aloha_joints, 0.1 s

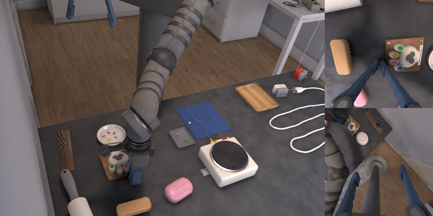R joints 109 19 -89 106 -107 113 -147, 416 0 348, 0 0 -100, 31 -95 0, 124. L joints 45 -8 29 65 110 128 62, 633 320 14, 2 -2 -100, -76 -65 0, 1. Camera 1079 591 773, -68 -32 -67, -50 86 9
[0.790, -0.132, 0.512, 1.126, 1.913, 2.231, 1.084, 0.01, 1.907, 0.329, -1.545, 1.859, -1.872, 1.967, -2.566, 1.00]

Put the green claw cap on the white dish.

[0.794, -0.131, 0.511, 1.126, 1.910, 2.237, 1.079, 0.00, 1.908, 0.329, -1.545, 1.859, -1.872, 1.967, -2.566, 1.00]
